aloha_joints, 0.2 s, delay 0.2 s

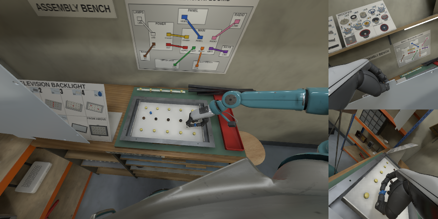R joints 55 74 -87 108 104 -29 -53, 369 -279 72, 2 6 -100, 41 91 6, 2, tips 18 33 107, 23 56 109, 7 44 65. L joints 101 68 -45 90 109 -92 19, 433 337 567, -1 -43 -90, -93 34 -15, 0, tips 15 -42 123, 22 -52 125, 4 -54 125. Torso joints 389. Base. Head -20 52. Camera 114 -25 619, 58 -21 -79, -34 -94 0
[1.759, 1.187, -0.785, 1.565, 1.902, -1.611, 0.326, 0.00, 0.015, -0.042, 0.123, 0.022, -0.052, 0.125, 0.004, -0.054, 0.125, 0.965, 1.296, -1.513, 1.887, 1.814, -0.508, -0.928, 0.02, 0.018, 0.033, 0.107, 0.023, 0.056, 0.109, 0.007, 0.044, 0.065, 0.389, 0.000, 0.000, 0.000, -0.348, 0.906]

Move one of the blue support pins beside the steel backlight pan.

[1.761, 1.185, -0.786, 1.562, 1.901, -1.613, 0.326, 0.00, 0.020, -0.067, 0.111, 0.019, -0.032, 0.114, 0.005, -0.042, 0.118, 0.811, 1.502, -1.494, 1.948, 2.112, -0.454, -1.324, 0.00, 0.020, 0.045, 0.100, 0.022, 0.042, 0.099, 0.007, 0.045, 0.063, 0.389, 0.000, 0.000, 0.000, -0.346, 0.906]
